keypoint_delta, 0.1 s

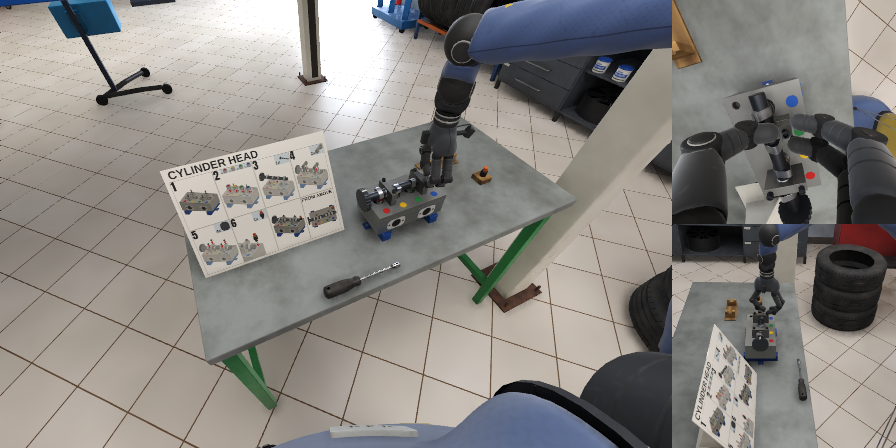R 263 565 659, 0 100 0, 12 0 -99, 11, tips 0 -18 159, 15 17 160, -15 16 160. Base. Head -12 49. Camera 1541, 0 76 65, 100 0 0

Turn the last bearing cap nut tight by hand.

R498500503490499492510499508t500500500i500500500m500500500 B500500500
